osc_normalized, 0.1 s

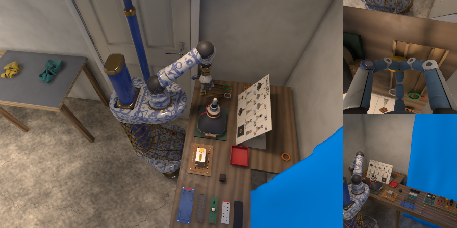R 330 281 50, 4 -17 -99, 37 92 -14, 2, tips 0 -7 132, 5 3 133, -12 7 131. Base. Camera 390 -774 1366, -17 51 -84, 98 20 -8

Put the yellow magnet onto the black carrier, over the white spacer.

[0.000, 0.000, 0.000, 0.000, 0.000, 0.000, 1.00, 0.000, 0.000, 0.000, 0.000, 0.000, 0.000, 0.000, 0.000, 0.000, 0.000, 0.000, 0.000]
